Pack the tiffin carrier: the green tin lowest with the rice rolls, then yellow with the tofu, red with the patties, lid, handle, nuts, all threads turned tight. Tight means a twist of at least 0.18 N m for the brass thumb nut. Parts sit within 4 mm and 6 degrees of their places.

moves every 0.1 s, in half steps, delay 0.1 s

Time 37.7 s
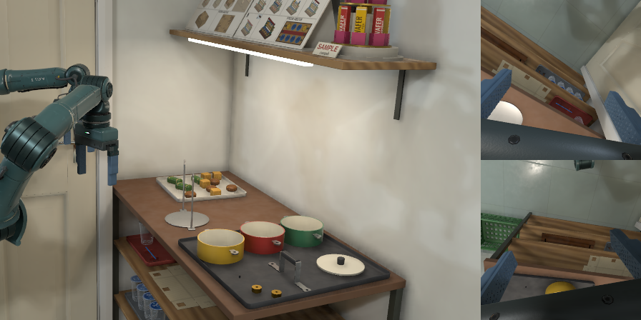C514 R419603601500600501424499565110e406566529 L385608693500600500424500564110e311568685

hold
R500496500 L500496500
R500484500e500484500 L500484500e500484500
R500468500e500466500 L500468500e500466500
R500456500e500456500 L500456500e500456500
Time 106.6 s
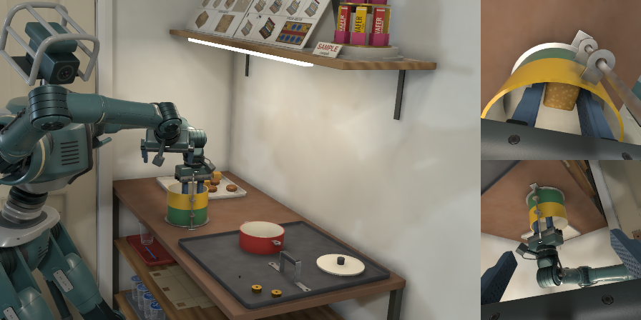C514 R456604659494569572400500491110e403556570 L470654721500600500413500451039e437601789

L511406515500494500500e499464504
L527420540500488498500
L542446564502480499500
L552478581500476498500
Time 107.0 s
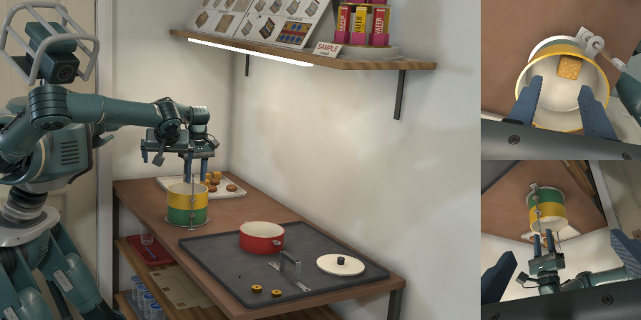C514 R456604658494569572400500491110e403555570 L474637727501600500417501445043e435595791

L557506586501474496500
L559520588501472496500
L559522588501472494500
L559522588501472494500
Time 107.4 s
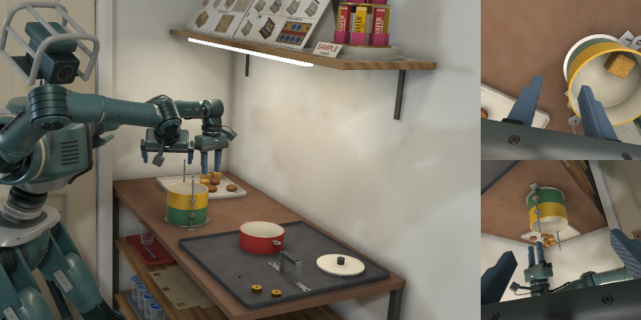C514 R456604659494569572400500491110e403555570 L486637745503600501429502430043e430596795

L556524590501472494500
L551524593501472494500
L542524597499470494500
L534524599499470494500
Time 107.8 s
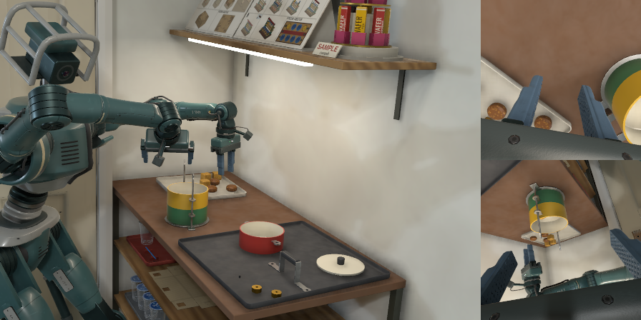C514 R456604659494569572400500491110e403555570 L498642765506600502446505416043e427597797

L527522599499470494500
L519524601499470494500
L508524603499470494500
L497524604499470494500
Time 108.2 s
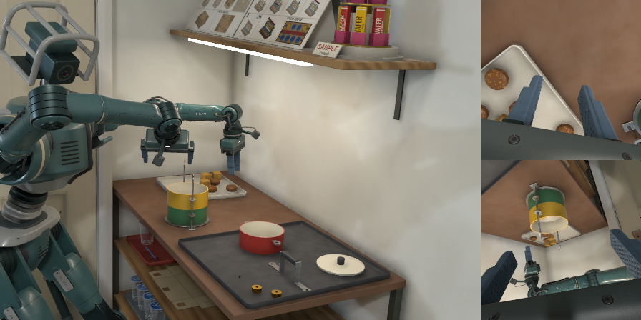C514 R456604659494569572400500491110e403555570 L503648787510600503466506406043e423598800

L489522602499470494500
L481522602499470496500
L474522599497470495500
L466522599498472493500
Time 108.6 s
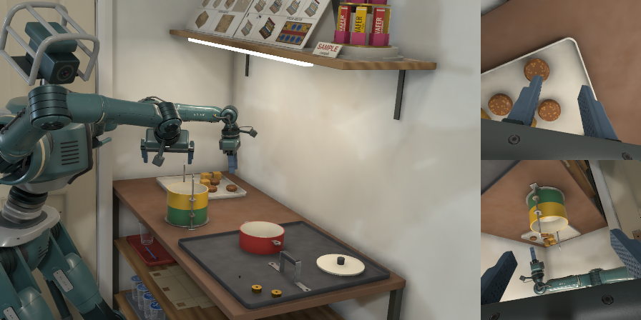C514 R456604659494569572400500491110e403555570 L500653809512599504488505401043e417598803

L462520598498474493500
L460520597497474495500
L460522595497472495500
L461522593497472495500
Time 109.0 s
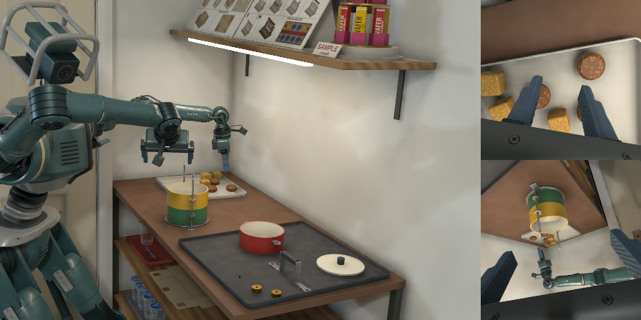C514 R456604659494569572400500491110e403555570 L492657830516599504509503400043e412597805

L461520593499474496500
L466516578499478496500
L476512556499484496500
L487506530
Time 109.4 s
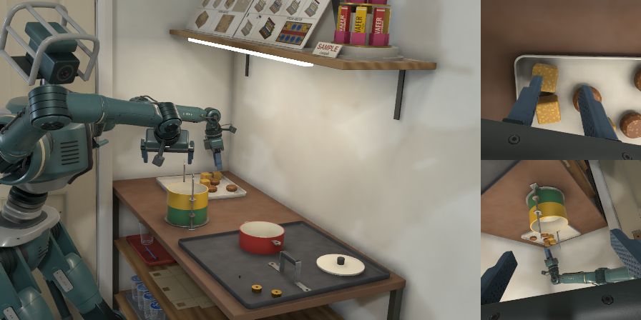C514 R456604659494569572400500491110e403555570 L484661848518598505527500404043e412598805

L496502509500498500500
hold
hold
hold
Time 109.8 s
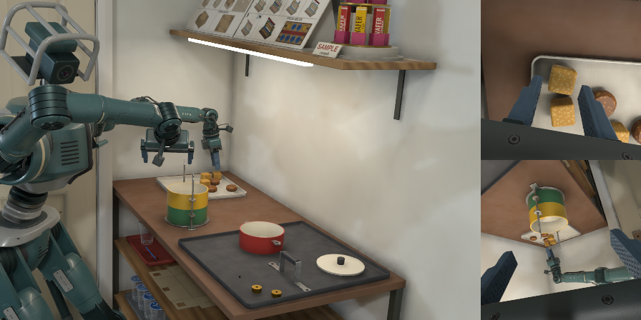C514 R456604659494569572400500491110e403555570 L483662851519598506529500404043e412598805

hold
L502522499
L503544497500498500500
L503552497
L500544500
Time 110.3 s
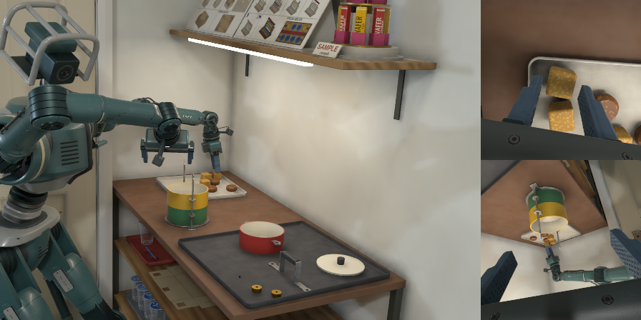C514 R456604659494569572400500491110e403555570 L484668850519598506529500404043e414601804

L500526500
hold
hold
L500498502500500500497
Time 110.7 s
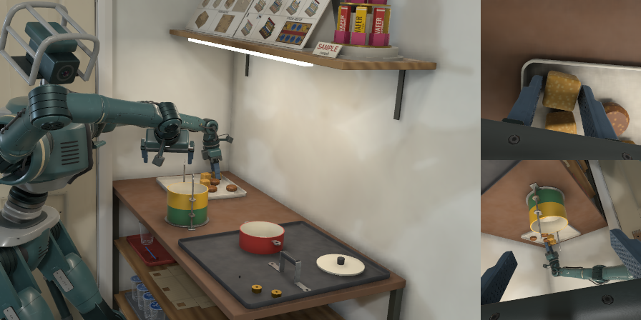C514 R456604659494569572400500491110e403555570 L484672850519598506529500404043e415602804

hold
L500500500500500500497
hold
L498500500500500500497
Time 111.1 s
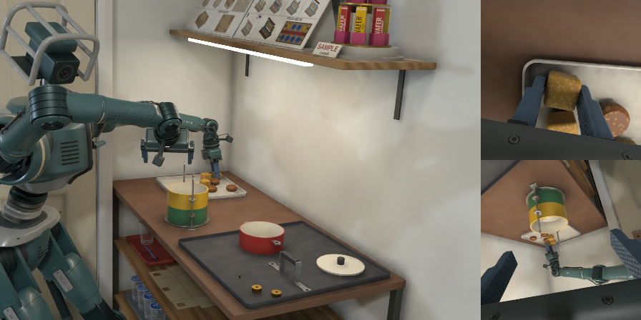C514 R456604659494569572400500491110e403555570 L484672850519598506529500404037e415602804

hold
L500500500500500500497
hold
hold
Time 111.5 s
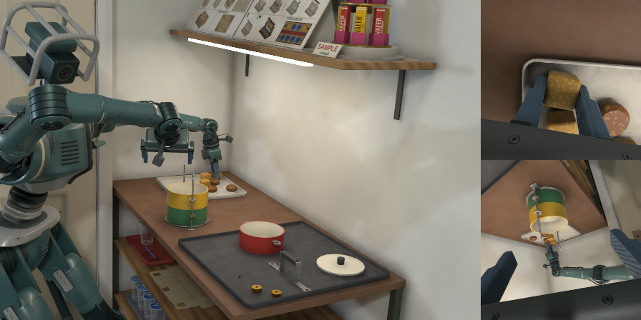C514 R456604659494569572400500491110e403555570 L484672850519598506529500404033e414602804

hold
L500470498
L504442491
L520442460500498500500
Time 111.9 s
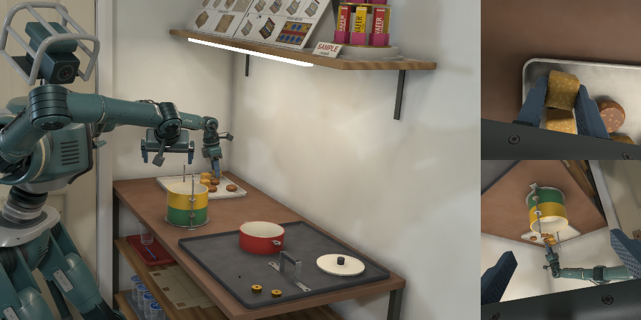C514 R456604659494569572400500491110e403555570 L484666850519598506529500404032e412600805

L537462423500496500500
L547476407500496500500
L548478405500494500500
L548480403500494500500
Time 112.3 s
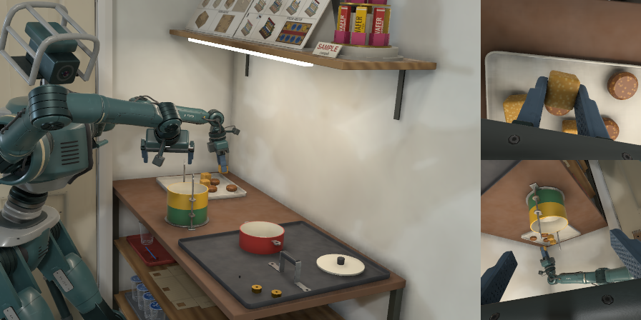C514 R456604659494569572400500491110e403555570 L493660832519598507533500406032e411598805

L549480401500494500500
L545480400
L538478402498496500500
L529476398498494500500
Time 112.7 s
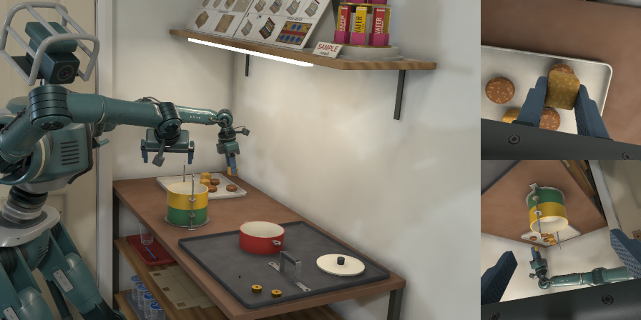C514 R456604659494569572400500491110e403555570 L502655810519598507536500407032e417599803

L519476396500494502500
L509476395500494502500
L497476394500494500500
L482476395500494500500e509492496
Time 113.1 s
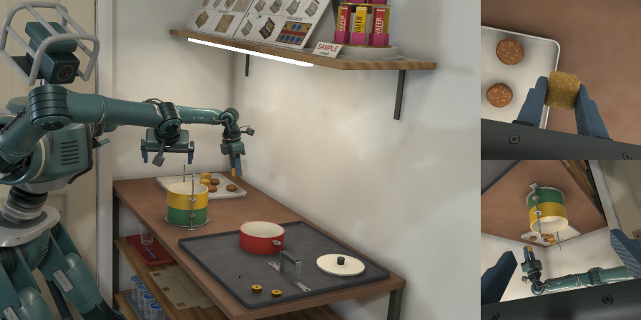C514 R456604659494569572400500491110e403555570 L504650787518598508541500409032e422600800

L473476399
L463478400498496500500
L451478404498494500500
L444478410500494502500
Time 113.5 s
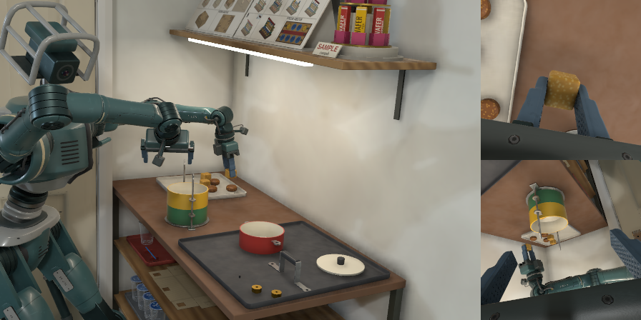C514 R456604659494569572400500491110e403555570 L497645766518598509544500410032e423598800

L439478411500494502500
L439478413500494502500
L437478413
L437480413500496502500
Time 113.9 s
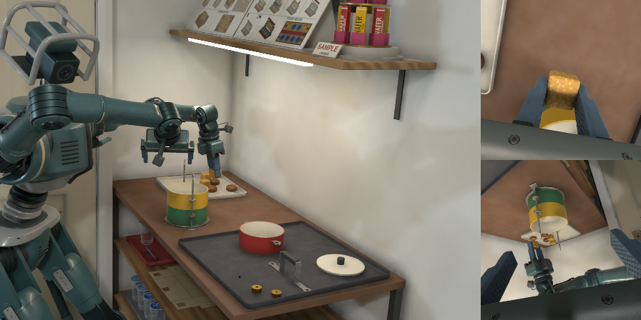C514 R456604659494569572400500491110e403555570 L483640747518598510547500412032e426599798

L442488418500494502500e534494479
L459520441e522504487
L477556468e507518496
L491576487e498522501
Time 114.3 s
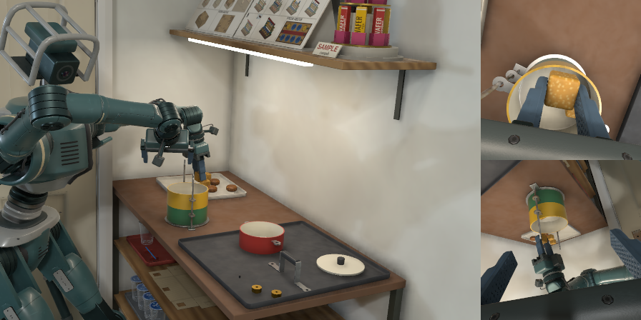C514 R456604659494569572400500491110e403555570 L474644734517598510549500413032e430600795

L499574498e495518503
L500560500
L500542500498500500507
L500524500
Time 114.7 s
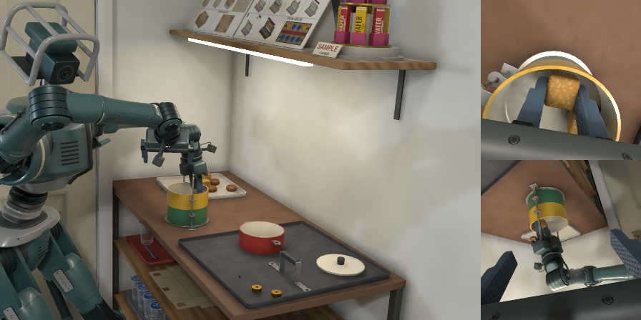C514 R456604659494569572400500491110e403556570 L474657734517598510549500413032e430603795

L500508502
hold
hold
hold
L500470500
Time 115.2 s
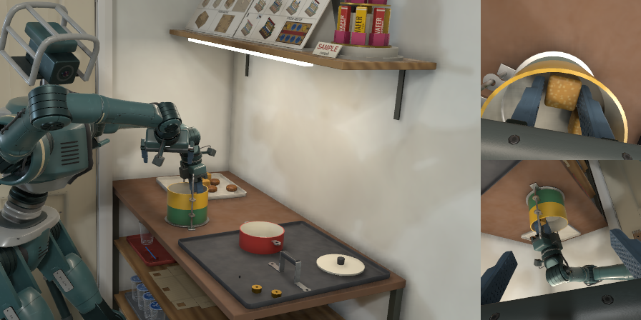C514 R456604659494569572400500491110e403556570 L474658734517598509549500413039e429604795

L500440500
L502416507
L508410518501500502500
L518426544499500506500
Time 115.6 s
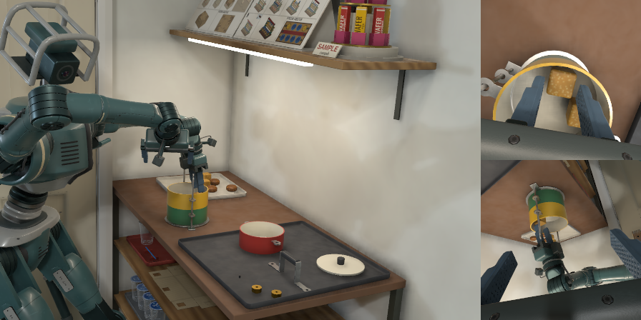C514 R456604659494569572400500491110e403556570 L474644735517598509549500413039e430599795

L529456569496500509500
L534490587493500511500
L537516591493500511500
L535530591496500509500
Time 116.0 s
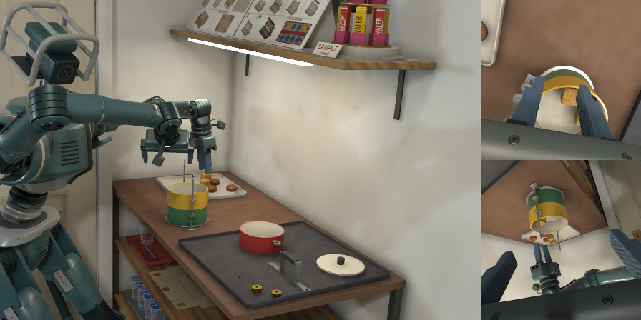C514 R456604659494569572400500491110e403556570 L480637750510599506549500413039e423598800

L529534592496502509500
L522536594493502511500
L514534596493500511500
L505534596496500509500
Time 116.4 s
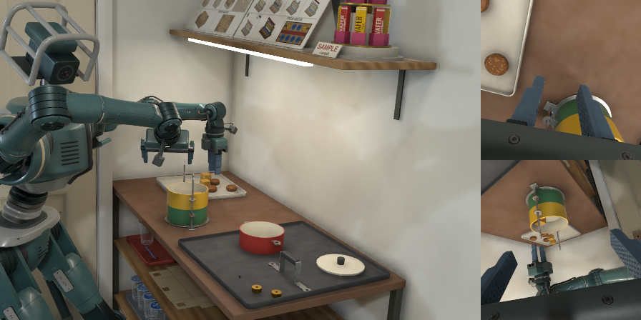C514 R456604659494569572400500491110e403556570 L486644770502600501549500413039e418598802

L497534598496502509500
L485534595493502511500
L479534596493500511500
L471532594496500509500
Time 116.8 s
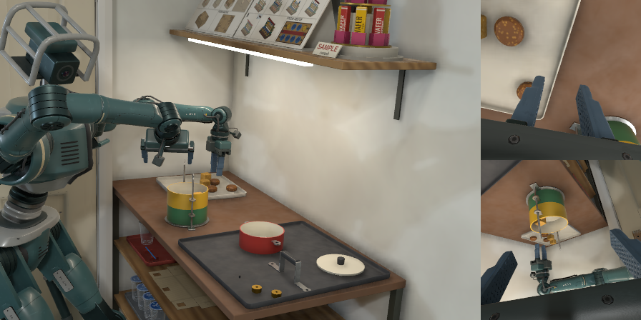C514 R456604659494569572400500491110e403556570 L484652791494600496548500412039e413598804

L465530592496500509500
L464530590495502511500
L464530590495502511500
L470526573496500507500
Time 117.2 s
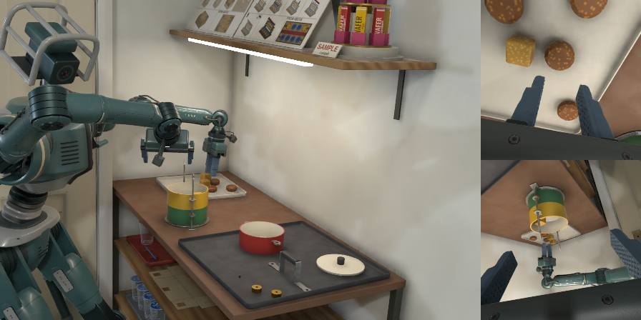C514 R456604659494569572400500491110e403556570 L477658811486599492547500412039e411598805

L477518552497500505500
L489508528
hold
hold
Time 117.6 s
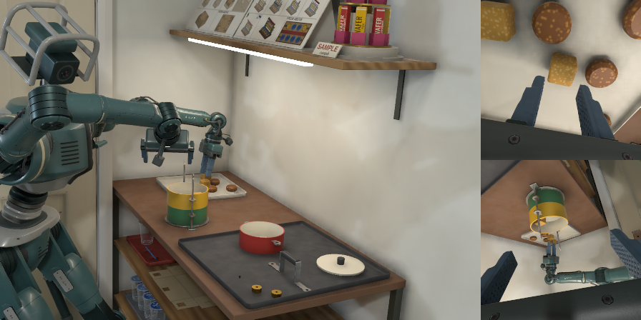C514 R456604659494569572400500491110e403556570 L473662821482598490547499412039e411599805

L500500498
L500504498
L500524498
L500542498
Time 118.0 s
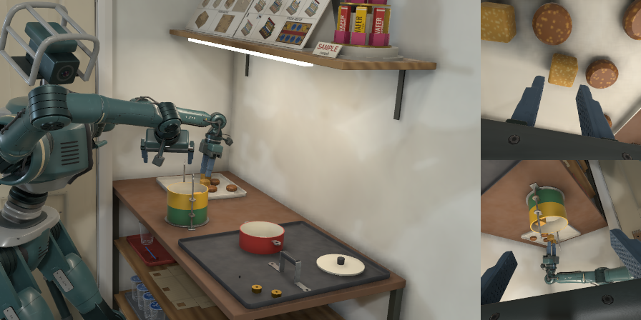C514 R456604659494569572400500491110e403556570 L473663820483598490547500412039e412599805

L500548498
L500544500
L500526500
L500508500
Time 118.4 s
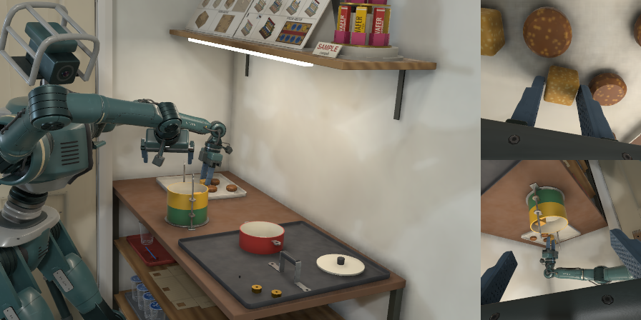C514 R456604659494569572400500491110e403556570 L473672820482598490547500412039e413601804

hold
L500500500502500500497
L500500500502500500496
hold
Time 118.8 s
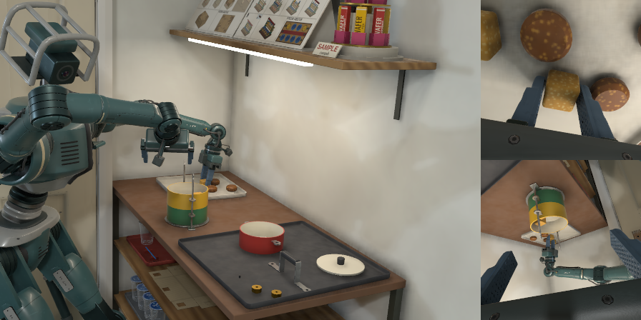C514 R456604659494569572400500491110e403556570 L473672820482598491547501412035e413601804

L500500500500500500497
hold
hold
hold
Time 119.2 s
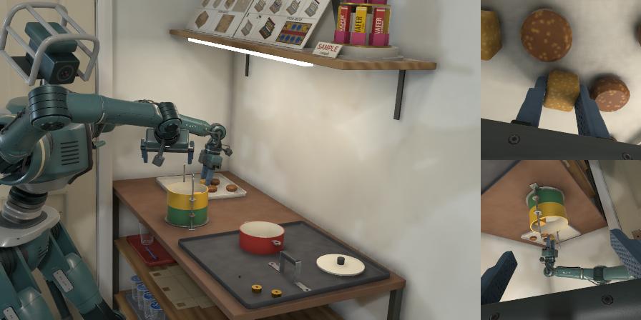C514 R456604659494569572400500491110e403556570 L473672820482598491547501412032e413601804

hold
L500470498
L502440492
L508432461500498500497
L514444427500500500509
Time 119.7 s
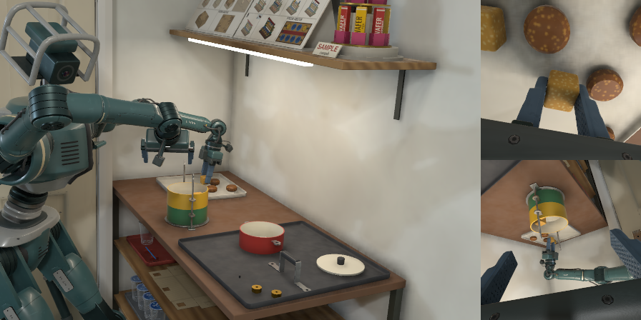C514 R456604659494569572400500491110e403556570 L474664819482598491548501412032e411599805

L516450409
L517452405498498500497
L517454405498498501509
L515452403e522496493
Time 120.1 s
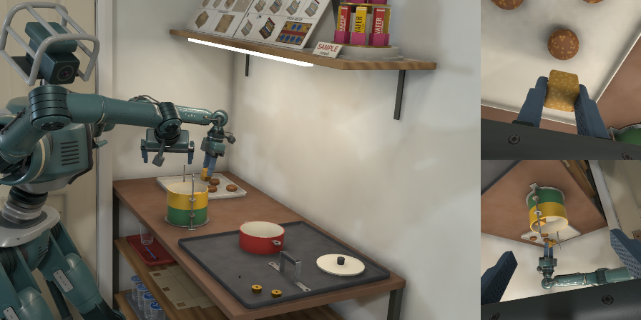C514 R456604659494569572400500491110e403556570 L477654799483598491548500412031e412598805

L511452404500500500497e522494493
L505452404500500500509e522496493
L498452405e525498490
L493450404
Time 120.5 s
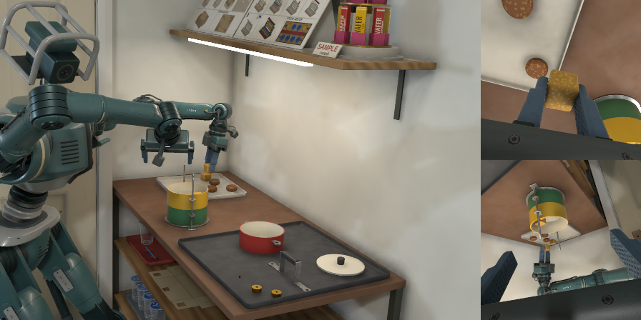C514 R456604659494569572400500491110e403555570 L479643778483598491548500412030e417597803

L484452406
L478450406500498500500
L470452410
L466452413
